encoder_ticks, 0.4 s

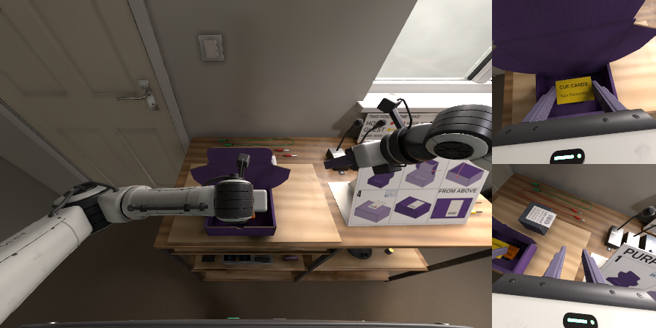R joints 62 73 -58 129 65 -72 41, 483 -266 219, 55 15 -82, 26 -97 0, 40. L joints 58 17 -80 120 32 -106 89, 419 18 111, 50 0 -87, 0 -100 0, 89. Torso joints 383. Base. Head 0 47. Camera 150 0 571, 68 0 -73, 0 -100 0
2751,2873,1391,3517,2785,1226,2512,40,2708,2240,1135,3414,2409,846,3058,89,383,0,0,2048,2049,2582

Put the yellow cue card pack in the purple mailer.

2751,2874,1391,3518,2785,1226,2512,40,2678,2245,1103,3380,2365,887,3058,79,383,0,0,2048,2048,2582
